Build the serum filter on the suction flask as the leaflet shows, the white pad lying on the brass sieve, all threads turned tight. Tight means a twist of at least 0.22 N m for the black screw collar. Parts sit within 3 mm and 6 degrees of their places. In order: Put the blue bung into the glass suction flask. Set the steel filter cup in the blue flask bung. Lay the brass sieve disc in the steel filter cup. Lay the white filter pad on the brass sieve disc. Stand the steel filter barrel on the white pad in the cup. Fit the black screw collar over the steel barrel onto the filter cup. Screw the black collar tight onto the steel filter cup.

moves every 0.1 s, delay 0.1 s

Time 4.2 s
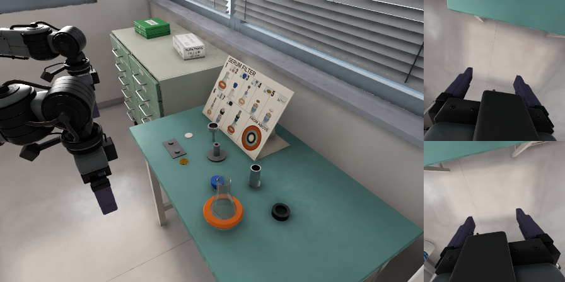C538 R444611348500600500550500414094e355562332 L402618442500600500550500414094e312558438

hold
B500499502
B499497509
B499494518
B498491527
B498488535
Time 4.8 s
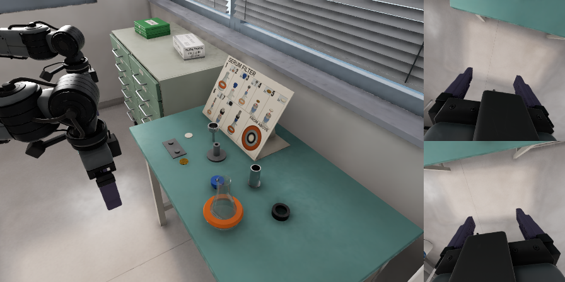C538 R445612351500600500554500416094e356562332 L400618444500600500554500416094e311558436

B497485542
B497482549
B497480556
B497478562
B497476568
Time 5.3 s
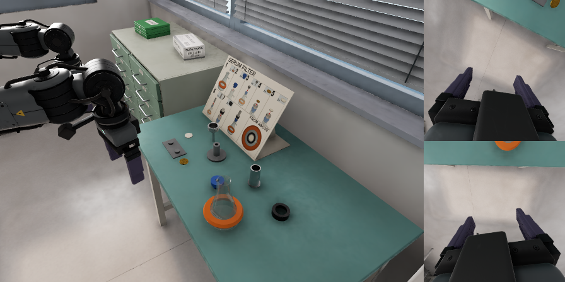C538 R452612369500600500568500427094e367562333 L390618452500600500568500427094e304558428

B496474572
B496473575
B496473577
B496472579
B496472580
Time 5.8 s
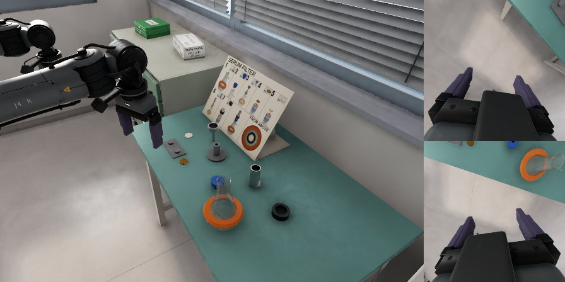C538 R455612401500600500588500452094e387562341 L370618460500600500588500452094e295558409

B497472579
B497472577
B496473575
B496475572
B497477567
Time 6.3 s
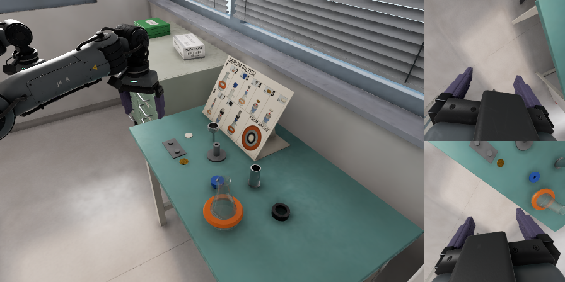C538 R449611427500600500598500478094e399562350 L352618461500600500598500478094e294558394

B497478562
B497480556
B497482550
B497485543
B498488535
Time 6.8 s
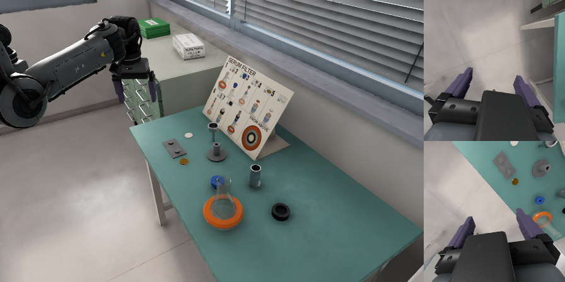C538 R440612447500600500600500500094e408562361 L337618459500600500600500500094e295558380

B500494526
B501499518
B500501510
hold
hold
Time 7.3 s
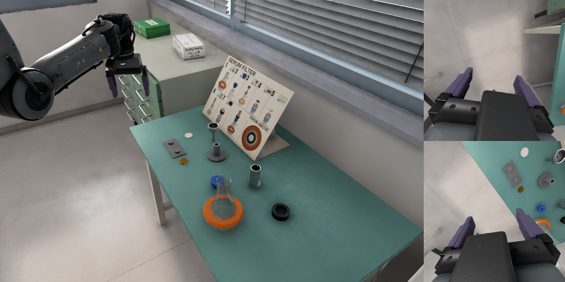C538 R433612454500600500600500508094e409562367 L330618458500600500600500508094e295558375

hold
hold
hold
hold
R501499501501501500500
R504497504502503500500
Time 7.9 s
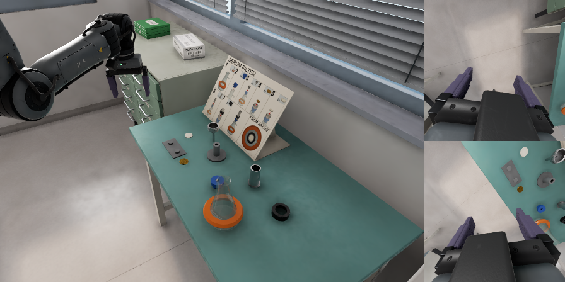C538 R434611454500600500600500507094e409562367 L331618458500600500600500507094e295558375

R507494509504506500500
R512491514506509501500
R516487517508512501500
R521484519509515500500
R527480522511518500500
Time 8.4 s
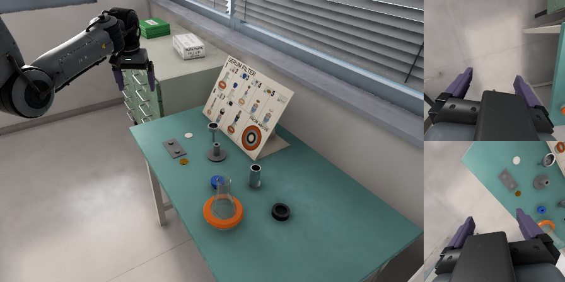C538 R439607460499600509600501494094e408562370 L331618458500600500600500508094e295558375

R533476522513521501500
R537473521515524501500
R542471518516527501500e500496517
R547470513516530501500e500495520
R551469507516532501500e499494521
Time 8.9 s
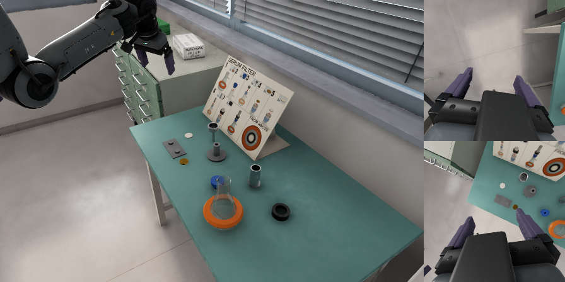C538 R458594471506594534588511453094e407560379 L331618458500600500600500508094e295558375

R553470498515535502500e499493521
R553472488515537503500e499492522
R553475478514540503500e498491523
R553477465513543504500e499489524
R557474446513547503500e501487527
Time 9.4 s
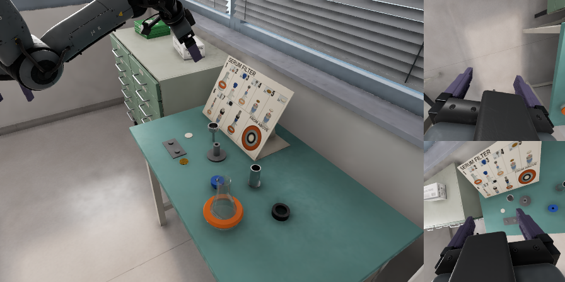C538 R487578469531583547538535414094e405556392 L330618458500600500600500508094e295558375

R564466421513551500500e505485529
R563461400510550496500e511482530
R552463391504545494500e515477534
R532475399497536497500e517471538
R514490419492525503500e518466538
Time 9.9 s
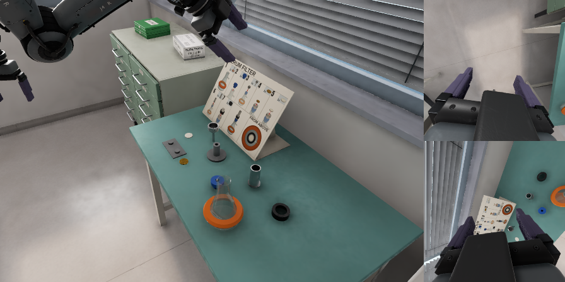C538 R521558418567573515457554428094e411543413 L331618458500600500600500507094e295558375

R503502441488515508500e518462537
R498511463486505511500e518460533
R496515481486496514500e519459529
R494517493486490516500e520457525
R492518502488487517500e519456522
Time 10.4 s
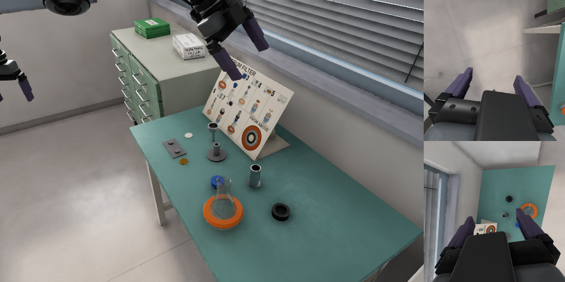C538 R522562395553584489441528424094e421521430 L330618458500600500600500508094e295558375

R490517508491485518500e519457518
R488516512493483517500e519458513
R486515515496482516500e517462509
R485514519498482516500e515464507
R485511521499482515500e514465505
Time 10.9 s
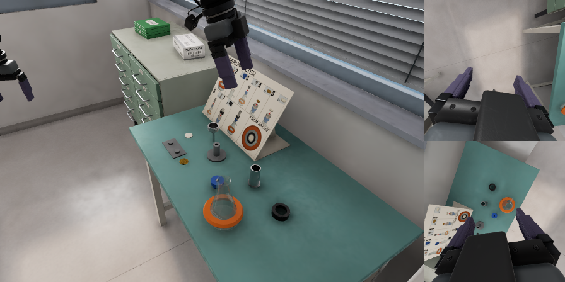C538 R515572401528596489464500407094e430499437 L330618458500600500600500508094e295558375

R486508522500482513500e512468503
R486506521501483511500e512470501
R487504521502485510500e512476499
R489503520503487508500e511480498
R490502517503488507500e509481498
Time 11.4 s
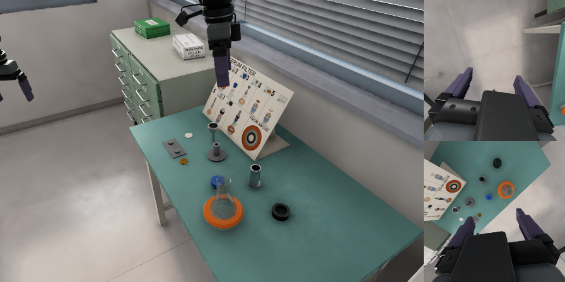C538 R507576413508600496497496400094e436484438 L331618458500600500600500508094e295557375

R492500514502490505500e507485499
R494499511502493504500e505491499
R496500507501495503500e504494499
R498500503e502496500
hold
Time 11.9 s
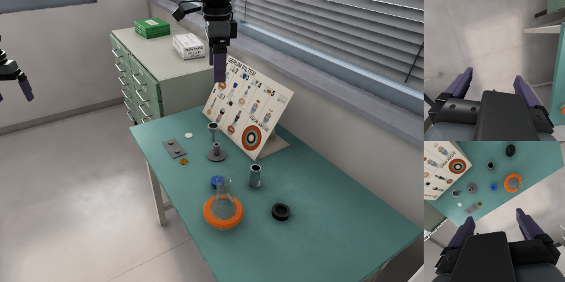C538 R504576419500600500512500401094e439478437 L331618458500600500600500508094e295558375

hold
R500501500
hold
hold
R500502500 L500502500
R500506500e500505500 L500506500e500506500
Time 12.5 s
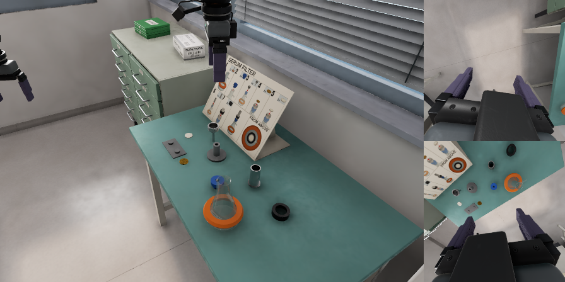C538 R504576419500600500512500401094e439479437 L331618458500600500600500508094e295558375

R500509500e500509500 L500509500e500511500
R500511500e500512500 L500512499e500514500
R500514500e500515500 L500514500e500515500
R500518500e500518500 L500518500e500518500
R500521500e500521500 L500521500e500520500
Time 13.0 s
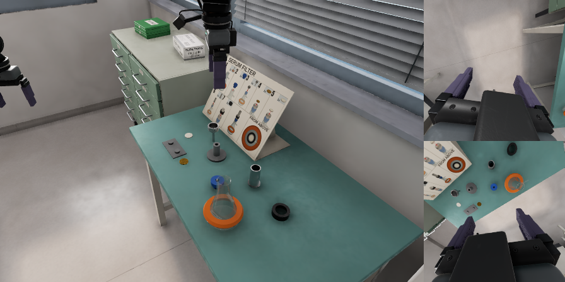C538 R504582419500600500512500401094e439484437 L331624458500600500600500507094e295563375

R500524500e501523500 L500524500e500520500
R500525500e501523500 L500525500e500519500
R500522500e501520500 L500522500e500519500
R500519500e500519500 L500518500e500520500
R500519500e500520500 L500519500e500520500
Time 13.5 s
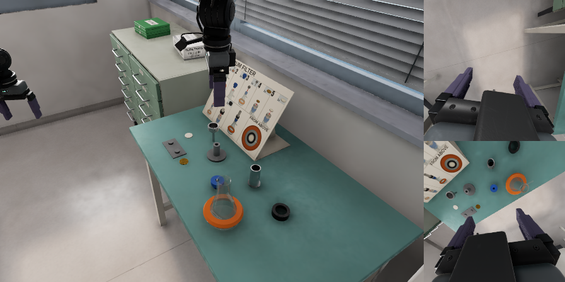C538 R504595419500600500512500401094e439496437 L331637458500600500600500507094e295574375

R500520500e500520500 L500521500e500520500
R500519500e500519500 L500519500e500520500
R500519500e500519500 L500518500e500520500
R500520500e500520500 L500520500e500520500
R500520500e500520500 L500520500e500520500
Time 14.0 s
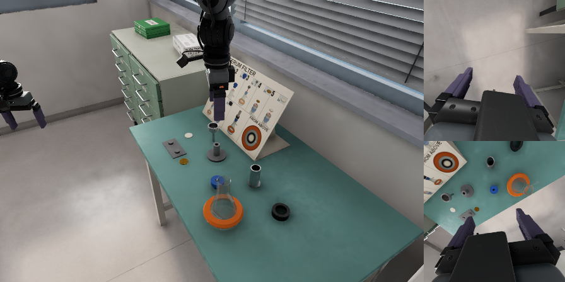C538 R504607419500600500512500401094e439509437 L331649458500600500600500508094e295588375

R500520500e500521500 L500520500e500520500
R500520500e500520500 L500520500e500520500
R500519500e500519500 L500520500e500520500
R500520500e500520500 L500520500e500520500
R500520500e500521500 L500520500e500520500
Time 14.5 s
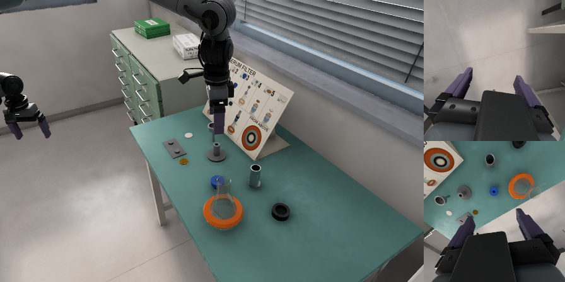C538 R504618419500600500512500401094e439521437 L331660458500600500600500508094e295599375

R500520500e500520500 L500520500e500520500
R500519500e500519500 L500519500e500520500
R500519500e500519500 L500519500e500520500
R500520500e500520500 L500520500e500520500
R500520500e500521500 L500520500e500520500
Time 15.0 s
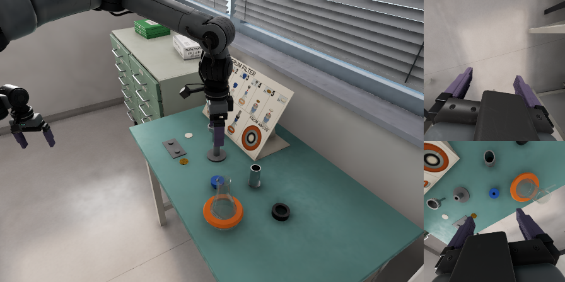C538 R504628419500600500512500401094e439529437 L331670458500600500600500508094e295608375

R500519500e500520500 L500519500e500520500
R500520500e500520500 L500520500e500520500
R500520500e500519500 L500520500e500520500
R500520500e500520500 L500520500e500520500
R500520500e500520500 L500520500e500520500
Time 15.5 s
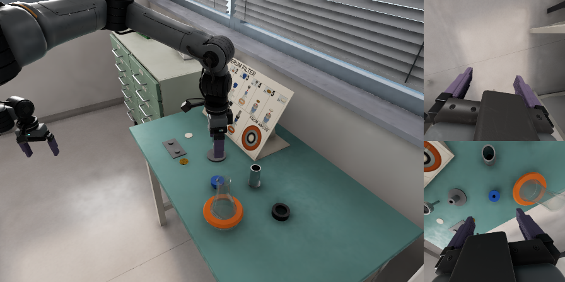C538 R504640419500600500512500401094e439543437 L331682458500600500600500508094e295622375

R500521500e500520500 L500521500e500520500
R500520500e500520500 L500520500e500520500
R500519500e500520500 L500519500e500520500
R500519500e500519500 L500518500e500520500
R500519500e500520500 L500519500e500520500
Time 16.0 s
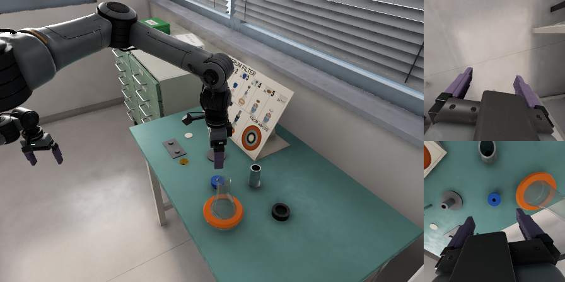C538 R504650419500600500512500401094e439552437 L331693458500600500600500508094e295631375

R500521500e500521500 L500521500e500520500
R500520500e500520500 L500521500e500520500
R500520500e500519500 L500520500e500520500
R500520500e500520500 L500520500e500520500
R500519500e500520500 L500519500e500520500
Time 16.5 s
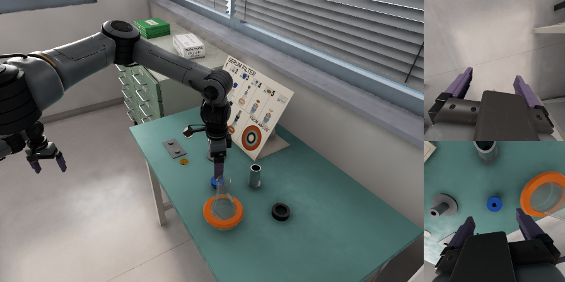C538 R504663419500600500512500401094e439566437 L331705458500600500600500507094e295644375

R500516500e500518500 L500516500e500520500
R500513500e499515500 L500513500e500520499
R500510501e499511500 L500510500e500514499
R500507500e500507500 L500507500e500507500
hold
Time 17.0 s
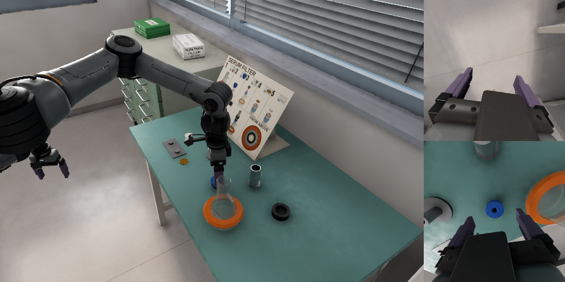C538 R504670419500600500512500401094e439572437 L331712458500600500600500507094e295652375

R500502500
L500501500
hold
hold
R501508499501500500476
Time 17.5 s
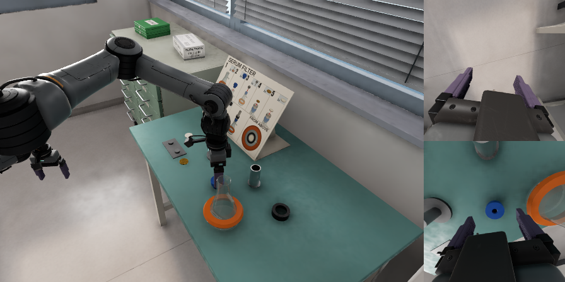C538 R504671419500600500512500401094e439573437 L331713458500600500600500507094e295653375

R502516499
R502520499
R501519500
R501515500
R500511500
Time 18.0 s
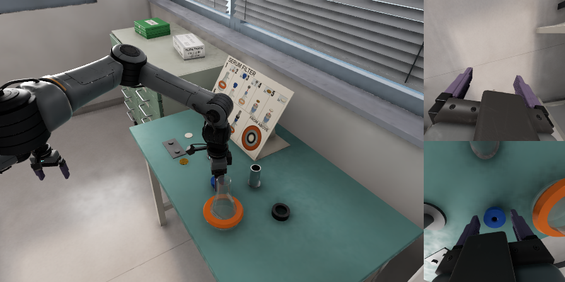C538 R504680419500600500512500401070e441579436 L331713458500600500600500508094e295653375

hold
hold
R500500500500500500460
R500501500500500500460
R500501500500500500460
hold
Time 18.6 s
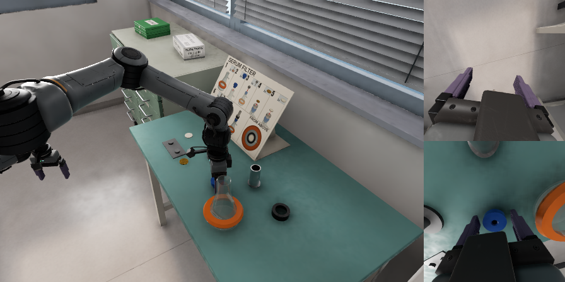C538 R505682419500600501512501401066e441580436 L331713458500600500600500507094e295653375

R500500500500500500460
R500500500500500500460
R500500500500500500490
R500500500500500500490
R500500500500500500490
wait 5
R500492500
R500482500
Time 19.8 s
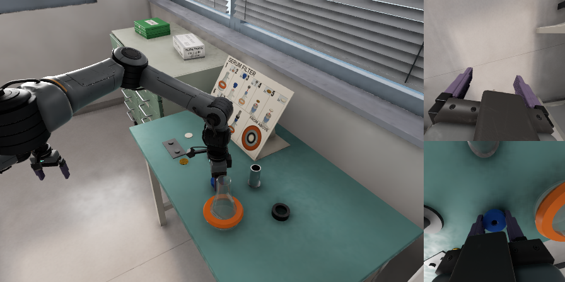C538 R505682419500600501512501401046e441580436 L331713458500600500600500507094e295653375

R501472500
R501466500e498472502
R500459499e500459499
R500453497e501452495
R501451495e498454494
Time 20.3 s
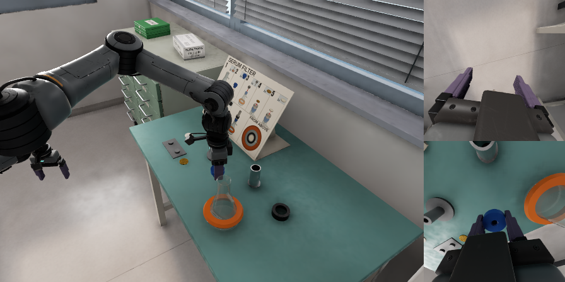C538 R505662418500600501512501401046e440561436 L331713458500600500600500507094e295653375

R501451492e497455491
R501451488e497460490
R502454484e498463487
R503461475e502466485
R504470466e507477486
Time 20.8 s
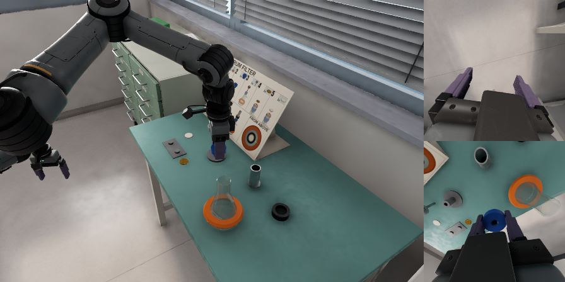C538 R505638413500600501512501401046e439542431 L331713458500600500600500508094e295653375

R504482462e512490489
R504493462e515498491
R503499465e516501492
R503503469e515503493
R503506475
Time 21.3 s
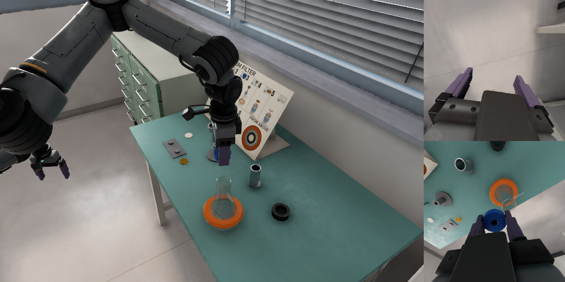C538 R508629391500600501512501401046e447537424 L331713458500600500600500507094e295653375

R502509481
R501510489
R500511496
R500507499
hold
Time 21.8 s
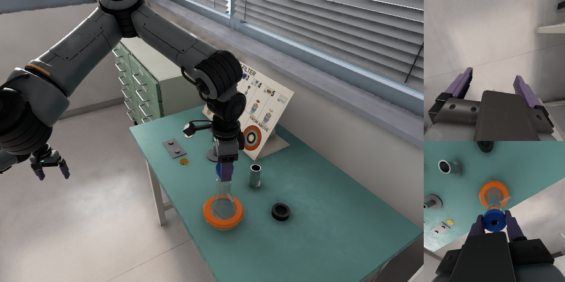C538 R509634384500600501512501401046e451540423 L331713458500600500600500508094e295653375

hold
hold
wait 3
R500504501
R500509502
R500513501
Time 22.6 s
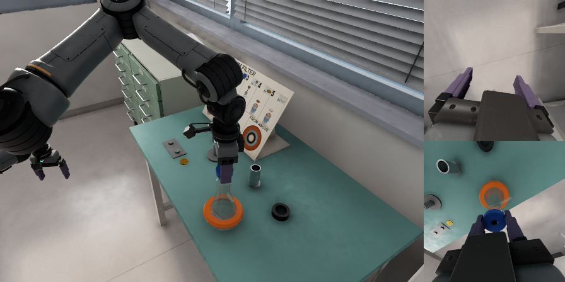C538 R509636385500600501512501401046e451540423 L331713458500600500600500507094e295653375

R500515500
R500513500
R500509501500500500524
R500505500
hold
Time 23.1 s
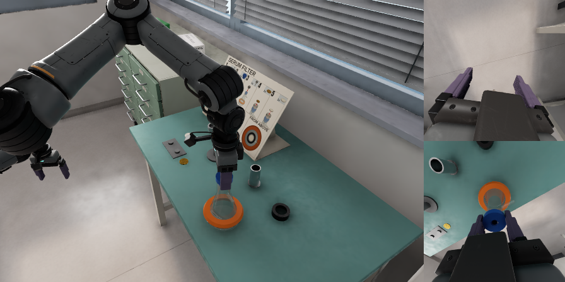C538 R509642385500600500512500401046e453544423 L331713458500600500600500507094e295653375

hold
hold
hold
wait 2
R500492500
R500482501
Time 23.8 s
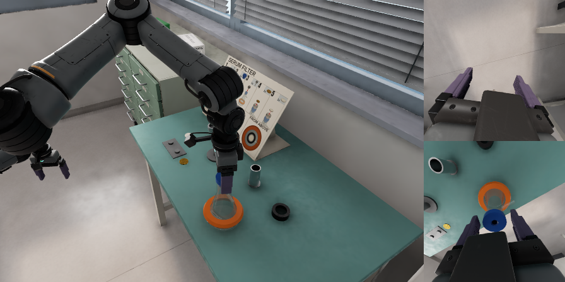C538 R509642385500600500512500401070e453543423 L331713458500600500600500507094e295653375

R499475508
R499474517
R498482530e480487506
R497492543e478491508
R496501549e479497510
